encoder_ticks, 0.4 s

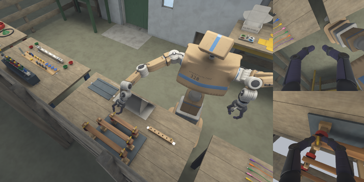R joints 71 48 -63 43 -58 -32 -17, 553 -599 997, 38 -34 -86, 14 94 -31, 16, tips 0 -17 146, 0 16 147. L joints 145 35 -117 126 -73 37 -127, 308 261 1204, 2 4 -100, -53 -85 -5, 20, tips 0 19 146, 0 -18 147. Torso joints 618. Base. Camera 1079 -74 2200, -54 -30 -79, -45 89 -4
2853,2592,1336,2538,1385,1682,1853,16,0,-17,146,0,16,147,3697,2451,711,3479,1218,2472,602,20,0,19,146,0,-18,147,618,0,0,2048

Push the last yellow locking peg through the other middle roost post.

2815,2650,1354,2662,1350,1662,1922,16,0,-17,146,0,16,147,3696,2451,711,3478,1218,2472,601,21,0,19,146,0,-19,147,618,0,0,2048
